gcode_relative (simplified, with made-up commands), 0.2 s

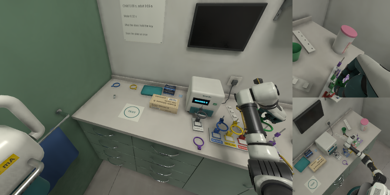R 462 -622 196, 18 -9 -98, -30 -95 4, 4, tips 15 33 124, 16 59 126, 7 45 63, -10 42 56, -22 41 51. Base. Camera 77 -8 669, 77 -2 -64, -3 -100 0

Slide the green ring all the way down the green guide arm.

G91 G1 X-8.2 Y-30.1 Z-7.6 A0.8 B-1.3 C-1.7 S0.0
